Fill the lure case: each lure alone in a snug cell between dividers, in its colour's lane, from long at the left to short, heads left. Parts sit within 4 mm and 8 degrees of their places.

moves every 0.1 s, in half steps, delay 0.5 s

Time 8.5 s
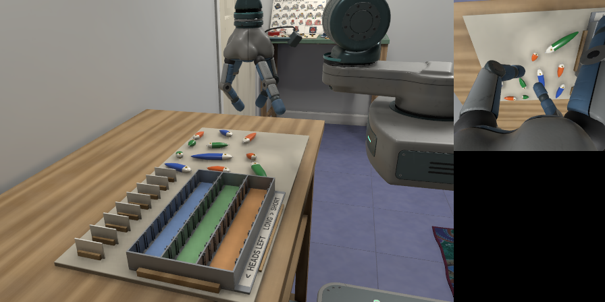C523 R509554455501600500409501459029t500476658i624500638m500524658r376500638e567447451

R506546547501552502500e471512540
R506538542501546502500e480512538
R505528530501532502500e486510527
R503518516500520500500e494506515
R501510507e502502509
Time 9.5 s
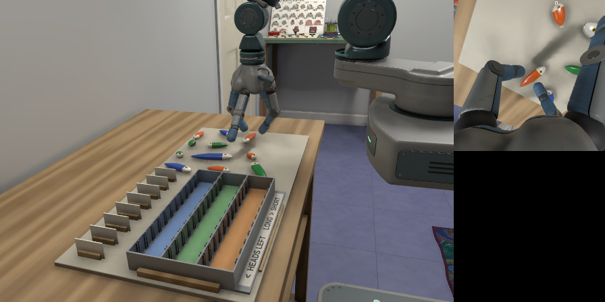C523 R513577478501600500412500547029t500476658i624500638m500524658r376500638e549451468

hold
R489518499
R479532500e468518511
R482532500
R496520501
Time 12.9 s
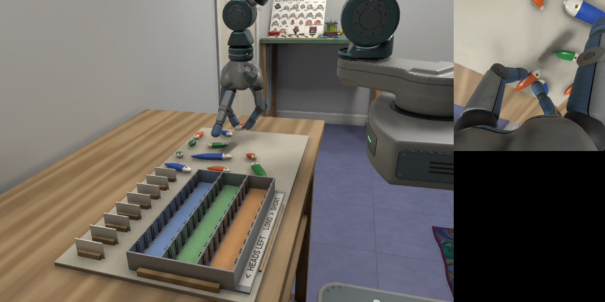C523 R504575483500600500418500557017t500483657i620500642m500519658r380500641e546453471

R480530517501512502500
R492526506
R498520501
R500514500501500502500
R502508499t500501499m500498499
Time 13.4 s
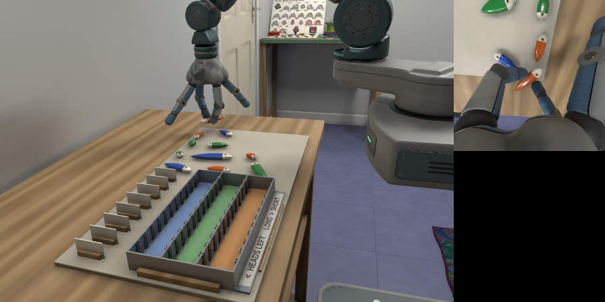C523 R483576500501600499449501586017t500483658i621500641m500519658r380500641e531463479

R500504500t500501500m500499500
Rt500499500m500501500
Rt500497500m500503500
Rt500495500m500505500
Rt500493500i502500498m500505500r497500498
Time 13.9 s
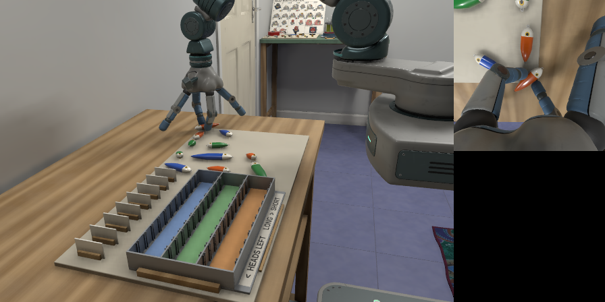C523 R480582503500600500454500589017t500483658i621500641m500519658r382500643e527467481

Rt500496500r496500497
Ri503500497r496500497
Rr497500497
hold
hold
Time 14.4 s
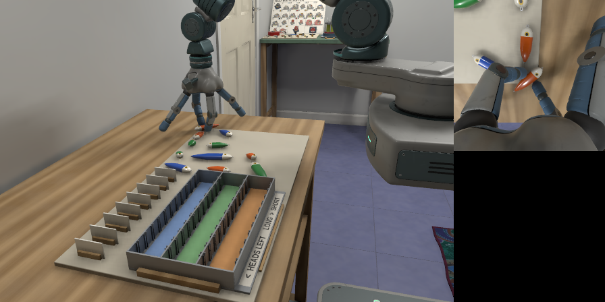C523 R480582503500600500454500589021t500481658i621500641m500520658r382500643e526467481

R500490500
R500478500
R502472499500494500500
R502476499500486500500t500495500m500505500
R501486502500472500500t500483500m500517500
R503498503500458497500t500476500m500528500
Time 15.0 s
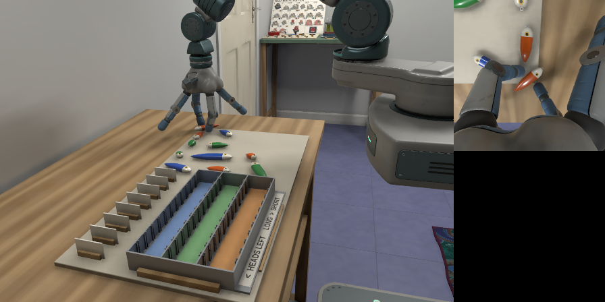C523 R480582503500600500454500589030t500476658i624500638m500525658r376500638e527467481

R504502505502448496500t500477499
R504502505503444497500m500514499
R504502505503442497500
R504502505503440497500t500498500
R504502505503440497500
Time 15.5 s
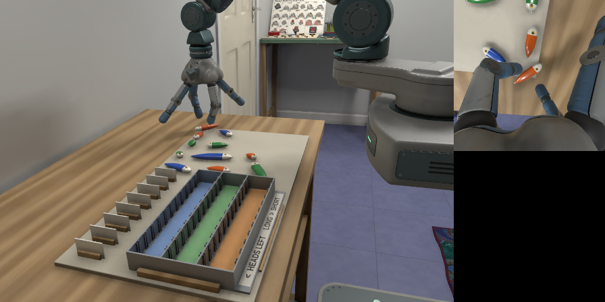C523 R480576503500600500445500584042t500469658i624500638m500530658r376500638e530464480

R505502503503442500500
R504502502503442500500
R505502503504442499500
R504502505504440499500
R504502505503442500500
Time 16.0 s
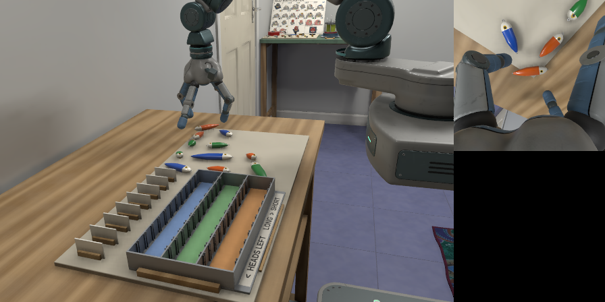C523 R481576504502600503411500545087t500447657i624500638m500553657r376500638e530464480

R505504503503446500500
R504506502503452500500e518500506
R503508500501466502500
R503508503500480500500
R500506500500490500500
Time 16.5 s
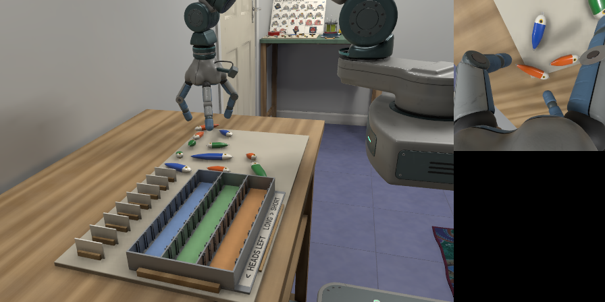C523 R483576505500600507400500492088t500446657i624500638m500553657r376500638e532464480

hold
R500502500
hold
hold
hold
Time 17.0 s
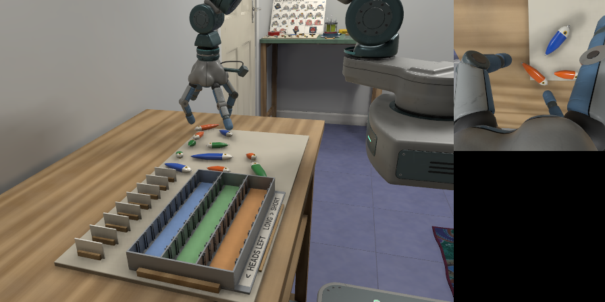C523 R484577506497600507410500456088t500446657i624500638m500553657r376500638e535464482

R494518490
R487532482
R490530485
R496520495t500505500m500495500
R501512502
R500508500t500505500m500495500
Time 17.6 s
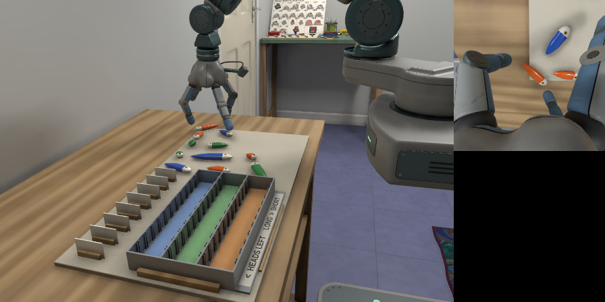C523 R483578506496600507411500455088t500446657i624500638m500553657r376500638e535464482

R500504500t500501500m500499500
Rt500501500i499500500m500498500r501500500
Ri499500501r501500501
Ri498500502r502500502
Rt500501500i498500502r502500502
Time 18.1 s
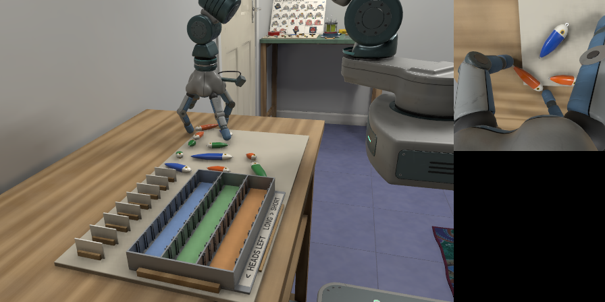C523 R482583503496600507411500455080t500450657i624500638m500549657r376500638e531467481

hold
hold
R500486500
R502468499
R508450488500498500500
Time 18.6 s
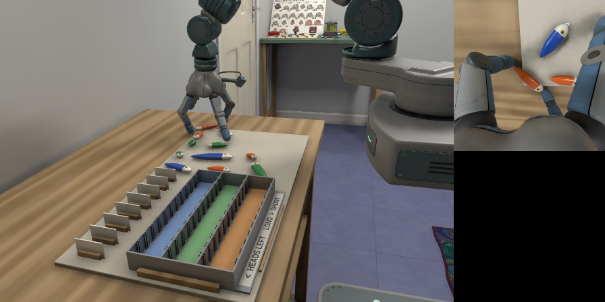C523 R482583503496600507411500455078t500451657i623500640m500548658r377500640e531467481

R516442473500494500500
R535450445500488500500
R548466418500484500500
R554484397500482500500
R555496385502480499500
R553502380500480497500
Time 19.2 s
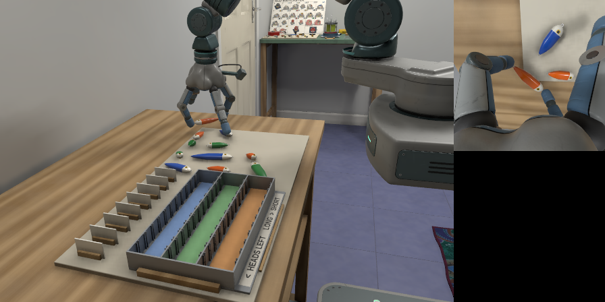C523 R482577502496600508411500455078t500451657i621500641m500548658r379500641e534463480

R547502376499480498500
R539502376499478498500
R534502372500478500500e520494462
R527504370500478500500e513500466
R522502371499480498500e501502460
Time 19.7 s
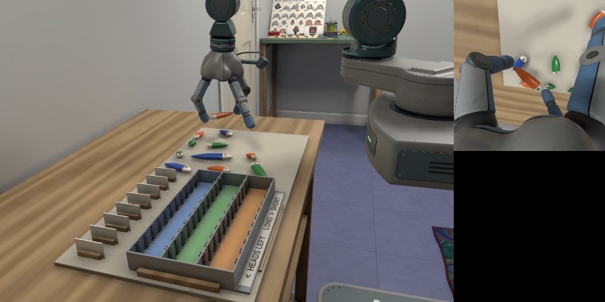C523 R494569480494600508418500443078t500451657i621500641m500548658r379500641e548453468

R514502368499480498500
R507504366499478498500
R503504370499478498500
R497502369498478501500
R489502368498478501500
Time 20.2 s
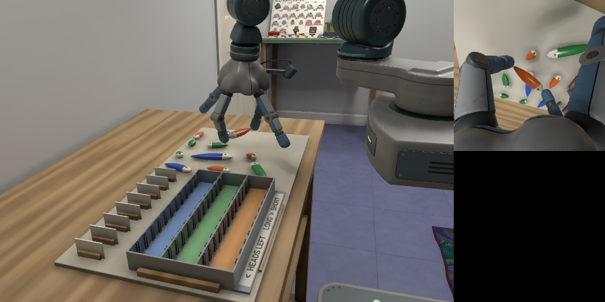C523 R503568450493599508429500429078t500451657i621500641m500548658r379500641e554450457

R484502369500478500500
R478502372500480500500
R477504373498480501500
R473512381498480501500
R472518395498482501500
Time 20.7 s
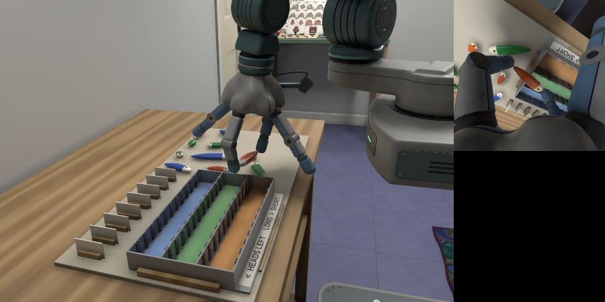C523 R506569416492599506444501417078t500451657i621500641m500548658r379500641e548451440

R477520423498486501500
R486518452498492501500
R493510480
R498504494
R500502500
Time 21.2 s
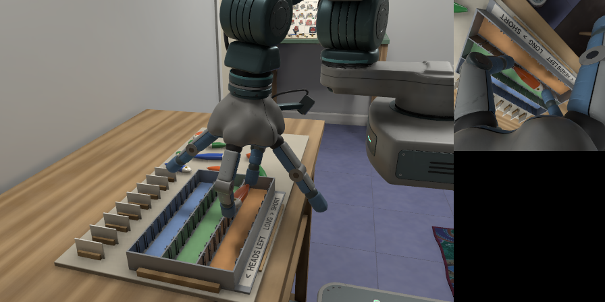C523 R501569379491599505463501407078t500451657i621500641m500548658r379500641e539457418

hold
hold
hold
R500514500t500502500i499500501m500497500r501500501
R500528500i498500501r502500501
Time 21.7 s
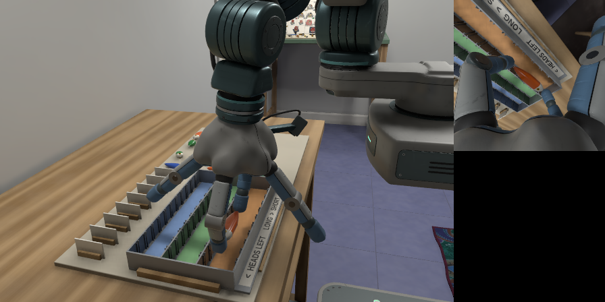C523 R497573367490599504469501405078t500451657i621500641m500548658r379500641e535461408

R501534502
R501534502t500503499i498500502m500496499r502500502
R501526502i497500503r503500502
R500520500
R500512500t500502500i499500501r502500502
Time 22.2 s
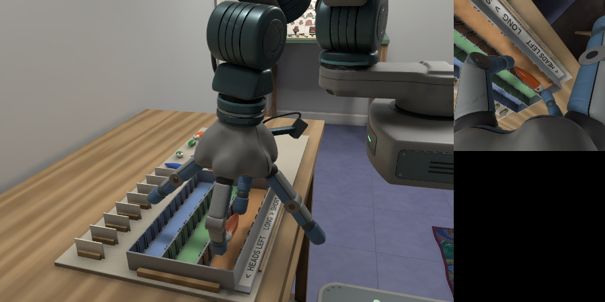C523 R497573367490599503469500405078t500452657i621500641m500548658r379500641e535462408

R500508500i501500499m500497499
Rt500501500i501500499m500499500r499500500
Rt500499500m500501500
Rt500497500m500503500r498500498
Rt500496500m500504500r500500499
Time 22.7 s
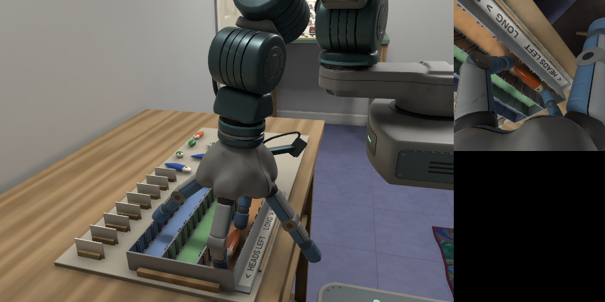C523 R497581367490599504469500405076t500452657i617500644m500548657r383500644e533465405

Ri501500499m500504500r498500498
Rt500498500i504500497r497500497
Ri505500496r495500496
R500500500t500499500
R500488500i503500497r497500497
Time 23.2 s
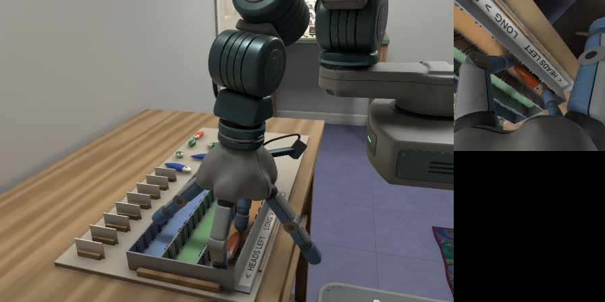C523 R497581367490599503469500405080t500450657i618500644m500550657r382500644e533465405

R501474502499498498500t500506500m500494500r498500498
R500470506494498500500t500512500m500488500
R496476511491500502500t500512500m500488500
R494488515488500502500t500512500m500488500
R494498518486500502500t500502499m500496499r501500501
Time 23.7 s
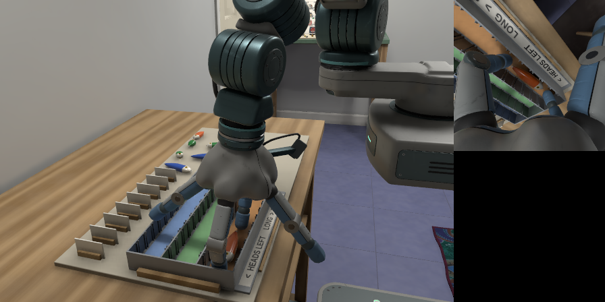C523 R497581367490599503469500405086t500448657i622500640m500553657r377500639e533465405

R493502516487500500500t500502499i498500502m500496499r504500503
R496502511492500499500t500501500i500500499r500500501
Rt500503501i499500501m500497500r502500502
R500502500497500500500t500502500i498500502r503500503
R500502500t500502501i501500499m500498501r498500498
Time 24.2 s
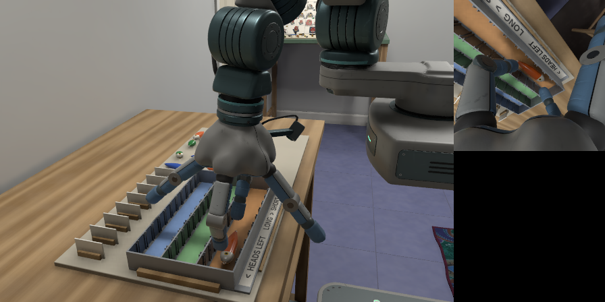C523 R496575369489599496470493405058t500462657i624500638m500539658r376500638e535461411

Rt500502500i500500499m500498500r499500499
Rt500499500i502500498m500501500r497500497
R503510500501494502500t500500499m500499500
R509524498501488502500t500500501
R512530495500488500500t500501500m500499500
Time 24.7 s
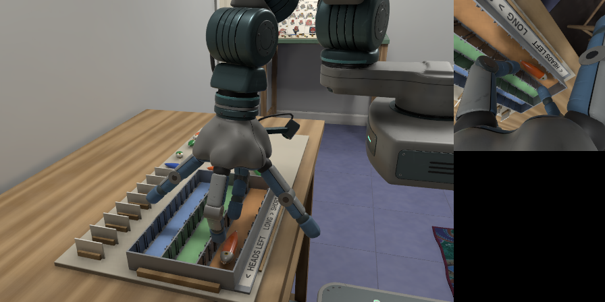C523 R496575370489599491470488405053t500464657i623500639m500536657r379500641e535460416

R507526496500492500500
R500514497500498500500
R497506490500504500500
R495506481500506500500m500501501
R495506478500508500500
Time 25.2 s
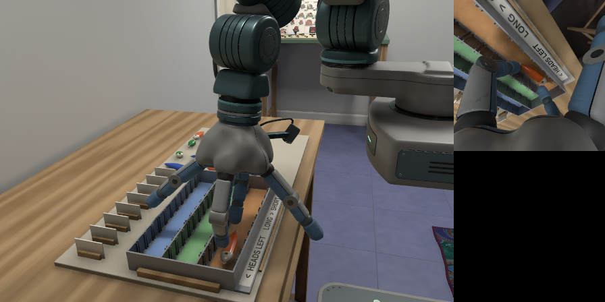C523 R496577370489599490474488404051t500465657i624500638m500535657r376500638e535461415

R495506478502508499500
R496506477502506499500m500502501
R497506481500506500500
R497506487m500503501
R498504491t500500501
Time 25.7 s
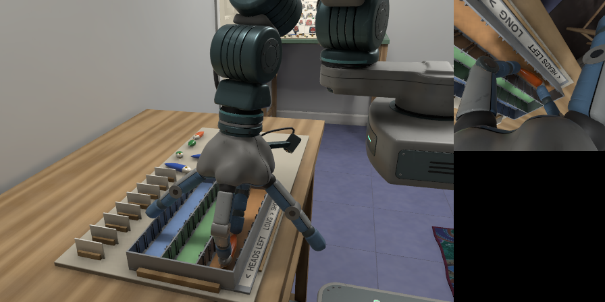C523 R497580368489599490475487404049t500465657i624500638m500534657r376500638e533462413

R499502496
R500494500m500502501
R500484500
R494478502m500499500
R484478506t500500499
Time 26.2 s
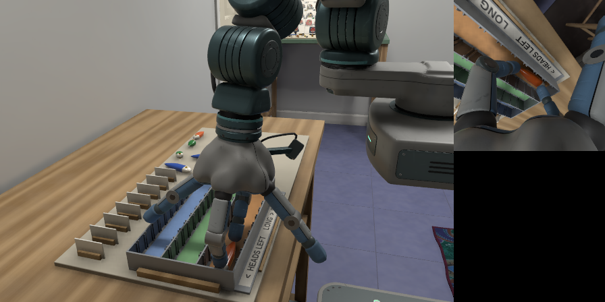C523 R496580363489599490470487406050t500465657i624500638m500534657r376500638e533464409

R481482508
R488492505
hold
hold
hold
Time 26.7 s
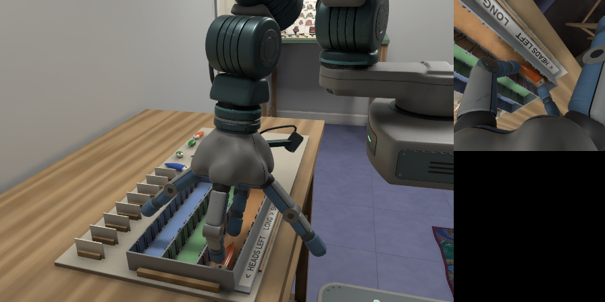C523 R495576363489599491470487406052t500465658i624500638m500536658r376500638e534462410

R501488504500502500500
R500474513502506499500t500505500m500493499
R495472538502516499500t500502500i499500501m500497499
R491478567502526499500i498500502m500497499r502500502
R489488598500538497500t500504500i500500501m500495500r499500500
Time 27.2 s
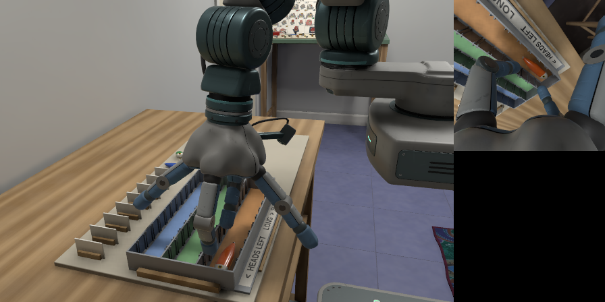C523 R493574364489599491470487406052t500465657i624500638m500535658r376500638e533462412

R486496619502546496500m500496500
R485502631502550496500t500504500i501500499m500496500r499500499
R486504632503550495500t500504500m500496500
R486502632503550495500t500504500m500496500
R486502632500552494500t500501500m500499500r501500501
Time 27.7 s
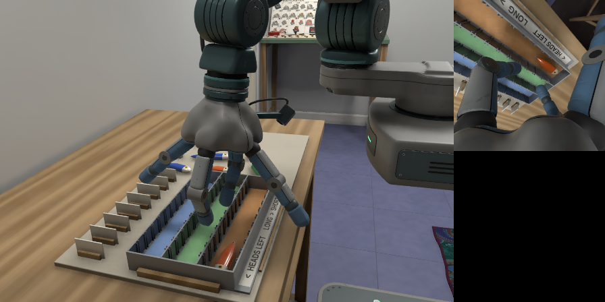C523 R492568374488599493456489411045t500467657i623500639m500531657r377500639e535458418

R486502632500552494500t500501500i499500501m500499500r502500502
R486502632502550496500m500499500r501500501e510502565
R485502631502550496500r501500501
R486502632499552496500i499500501r501500501
R484504634499552496500i501500499m500501500r499500499
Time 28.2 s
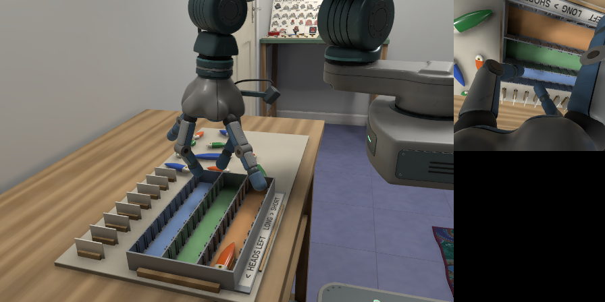C523 R488568408491600499421492439031t500475657i624500638m500525657r376500638e538454435

R484506634499550496500i500500499m500499500r499500499
R484514634497550497500i499500500r500500499
R485524631497552497500i498500502r501500501
R487534624497548497500t500501500r502500502
R486536611499542498500i498500502r502500502
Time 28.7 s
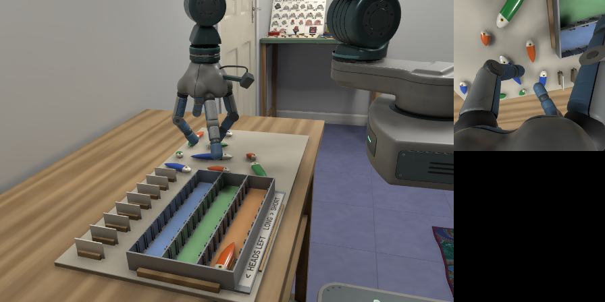C523 R485568440495600502403495478030t500475657i623500639m500524657r377500639e539455452

R491530583500532500500i501500499m500499500r499500499
R494522549500520500500i501500499r499500499
R497514521i503500497m500501500r497500498
R498506507m500501500
hold
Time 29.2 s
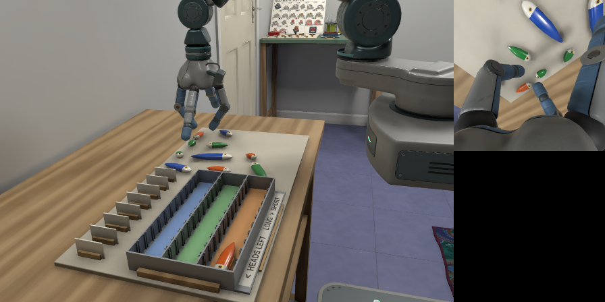C523 R481572475500600500403500524029t500475657i622500640m500523657r378500640e534459468

hold
hold
R489516499
R479528497
R482528497
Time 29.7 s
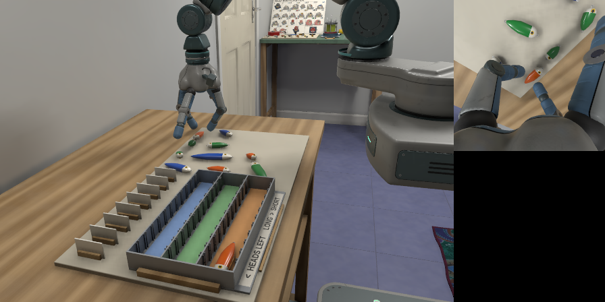C523 R479577487500600499408500540029t500476657i624500638m500524657r376500638e531464475

R493518498t500504500m500496500
R501510502
R500508500t500504500m500496500
Rt500505500m500496500
Rm500496500
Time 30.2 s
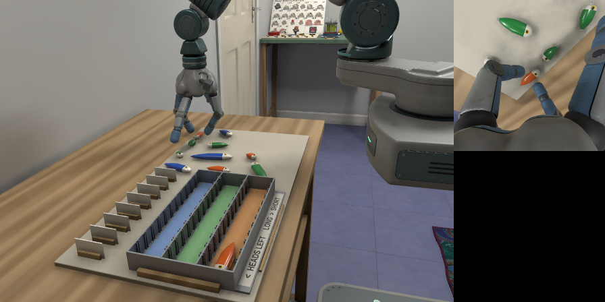C523 R477581487500600500408500540029t500476657i624500638m500524657r376500638e528466475

Rt500505500m500496500
Rt500501500m500499500
Rt500501499i498500502m500498499r501500501
Ri497500503r502500502
Rt500502499i496500503m500496498r503500502
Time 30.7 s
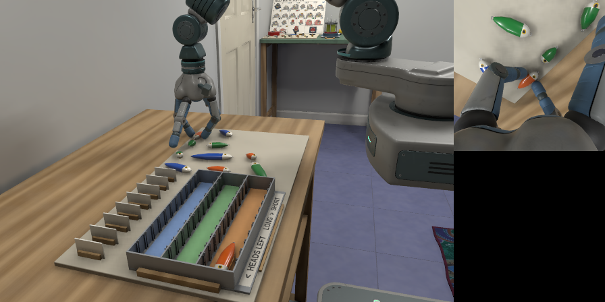C523 R476583487500600500408500540019t500481657i624500638m500519657r376500638e526467475

R501494502i496500503m500497499r502500502
R501478502i497500503r503500502
R501470507500506500500r503500503
R503472516500518500500
R506482532500538500500
R511492551502562499500i502500498r500500499
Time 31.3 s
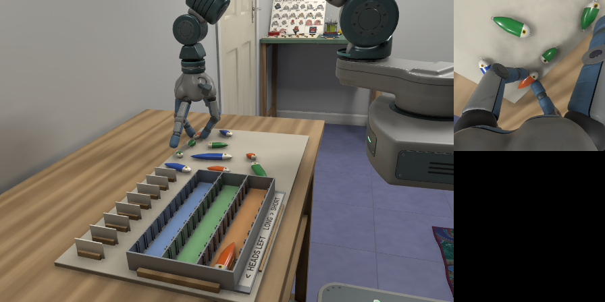C523 R476582487500600500408500540016t500483657i622500640m500518658r377500639e526467475

R512502561502572499500
R511508559500570500500
R510514546500554500500
R508524528500532500500
R502528512500514500500
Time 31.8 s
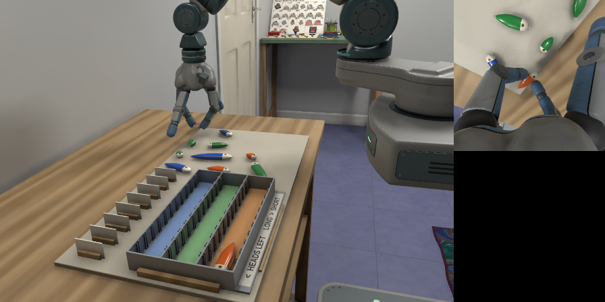C523 R477576490500600500415500552015t500483657i619500643m500518658r381500643e530464476

R500526503
R501518502
R500512500501500502500e504506505
Rt500501500m500498499
Rt500501500m500501500
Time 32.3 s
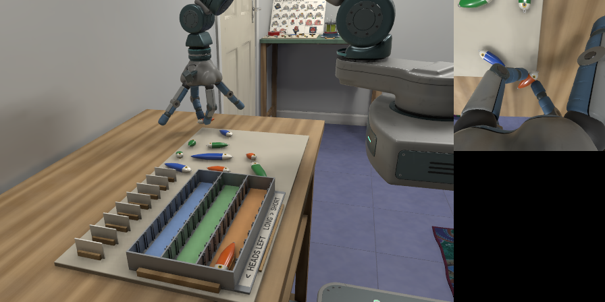C523 R480578503500600500453500588015t500483657i621500641m500518658r381500642e529466482

R500502500t500498500m500502500
Rt500495500m500504500
Rt500493500i501500499m500505500r499500499
Rt500495500i502500498r497500497
Ri503500498r496500497
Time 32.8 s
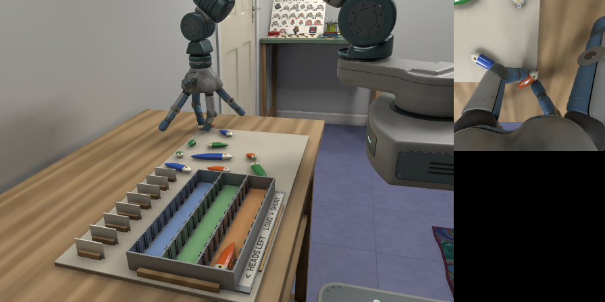C523 R480582504500600500454500589015t500483657i621500641m500518658r381500642e528468483

Rr497500497
Ri502500498r498500498
hold
hold
R500490500
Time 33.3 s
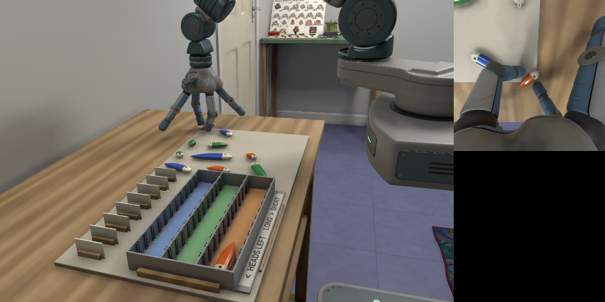C523 R480582504500600500454500589027t500477658i621500641m500523658r380500641e528468483

R500476500
R500472500500492500500
R501476502500480497500t500495500m500505500
R503486503500460497500t500483500m500517500
R505498503503442497500t500482500m500518500
R504502505503428497500
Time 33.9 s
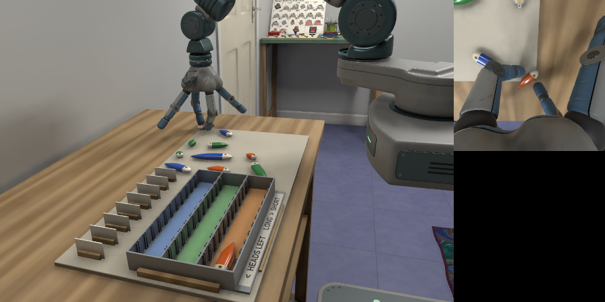C523 R480581504500600500454500589029t500476658i624500638m500524658r376500638e529468483

R504502505503420497500
R505502506503418497500
R507502505504418499500
R505502503504418499500
R505502506506418500500
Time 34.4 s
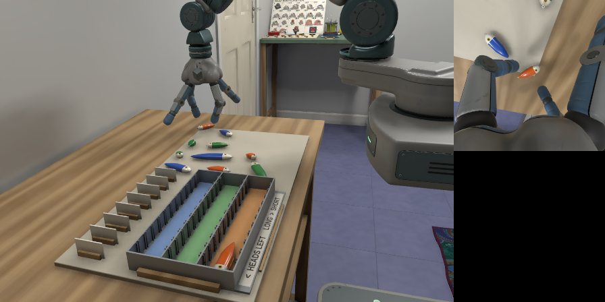C523 R481576504501600501432500573055t500462658i624500638m500537658r376500638e531466482

R505504506506424500500
R505506503504434499500
R503508503503452500500
R501508502501472502500
R501506502501486502500
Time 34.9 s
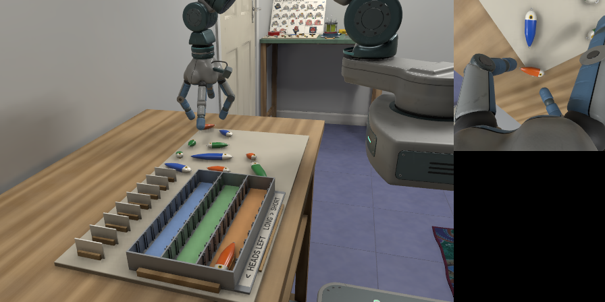C523 R482576506500600506400500500067t500457658i624500638m500543658r376500638e533466482

R502504499500494500500
hold
hold
hold
R492516491
